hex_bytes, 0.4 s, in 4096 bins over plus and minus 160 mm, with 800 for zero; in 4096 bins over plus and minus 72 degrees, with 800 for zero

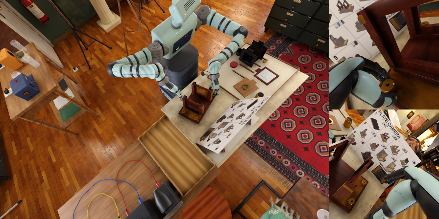R -94 783 455, 0 100 0, 77 0 -64, 81, tips 13 -10 103, 18 89 104, 3 90 105. L 154 997 561, -28 95 -13, -43 0 90, 30, tips 13 -18 104, 20 -61 106, 5 -61 105. Base. Camera 1037, -18 89 41, 98 20 0

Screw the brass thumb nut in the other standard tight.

80080080080080080000080080080080080080080080080080180680486B8056A79F6800800800800800800800800800800800800
